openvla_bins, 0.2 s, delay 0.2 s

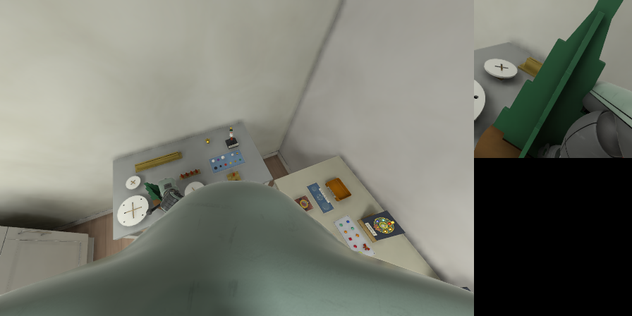R -386 196 882, -22 48 85, -41 -83 36, 0, tips 24 49 148, 30 67 151, 8 66 149, -13 51 67. Base. Camera 1728, 0 -49 -87

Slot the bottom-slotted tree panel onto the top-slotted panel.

128 128 128 128 128 128 0 128 128 128 128 128 128 128 128 128 128 128 128 128 128 128
